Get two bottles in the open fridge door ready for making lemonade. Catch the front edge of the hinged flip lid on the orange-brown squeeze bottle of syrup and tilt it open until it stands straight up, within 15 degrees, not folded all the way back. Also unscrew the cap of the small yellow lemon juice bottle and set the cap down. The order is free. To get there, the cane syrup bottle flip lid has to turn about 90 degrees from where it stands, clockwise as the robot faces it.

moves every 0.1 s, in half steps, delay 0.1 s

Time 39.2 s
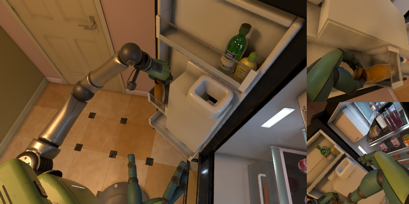C558 R499604271518517597598500482096t515488623i521606624m504606625r487607622l472604602e509606158 L504649369500593538402493518023t513472624i523433625m506433625r490457556l478459551e419658362

L504504501t503498500i500501500m500499500r500500501
L508504500r500501502l501500501
L510502499t503493498i499503499m500502499r500501501
L508502500t502494499
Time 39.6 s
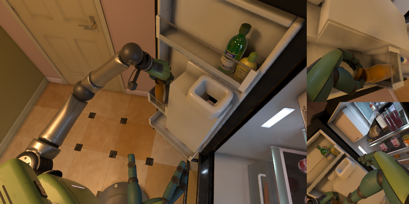C558 R500604271518517597598500482096t515488623i521606624m504606625r487607622l472604602e509606158 L506649369500593538402493518024t513472624i523433625m506432625r490458557l479459552e421657362

Lt500499500i500501500m500501500r500499499l500500499
L500500500t500501500i500499500m500499500
L498500499t500502500i500498500m500498500
L496500499501500496500t501503500i500498500m500497500
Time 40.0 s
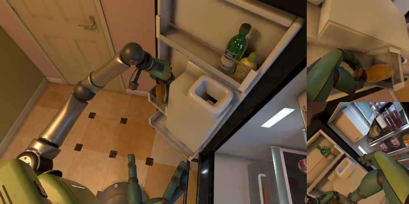C558 R500604271518517597598500482096t515488623i521606624m504606625r487607622l472604602e509606158 L506649369500593538402493518026t512472623i523432625m506431625r490457557l478459551e421657362

L494498502501500489500t501504500i500497500m500497500
L492496502499498484500t501508500i500494500m500494500r500501502l500501501
L492496500500498473500t502515500i500489500m500489500r500502504l500501503
L491496498500498466500t502511500m500490500r500500504l500501503
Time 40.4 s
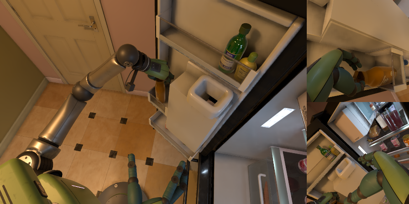C558 R500604271518517597598500482096t515488623i521606624m504606625r487607622l472604602e509606158 L505648369512592538402505517043t513482624i523425625m506423625r490458559l478460552e416662364

L487494500500498465500r500500504l501501506
L489494499499498463500t501501500m500499500r500500503
L492496500501498462500t500500501l501501504
L490496501501498462500t500500501r500500502l500500502
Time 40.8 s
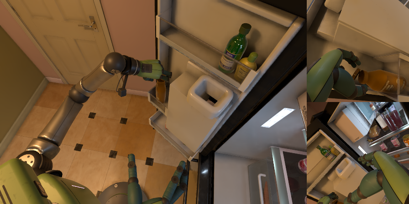C558 R500604271518517597598500482096t515488623i521606624m504606625r487607622l472604602e509606158 L504647369536585538407532516054t515488624i523419625m506418625r490458563l479461558e406673367

L489496499502498464500
L491498498500498465500r500501501
L494498500500498465500r500501501
L492498500500498466500
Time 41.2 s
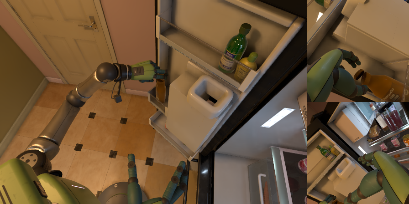C558 R500604271518517597598500482096t515488623i521606624m504606625r487607622l472604602e509606158 L502645369557572539419557514054t515488625i523419625m506418625r490459565l479461559e398685367

L494498500501498475500r500501501
L496500499500500485500
L498500501500500494500
hold
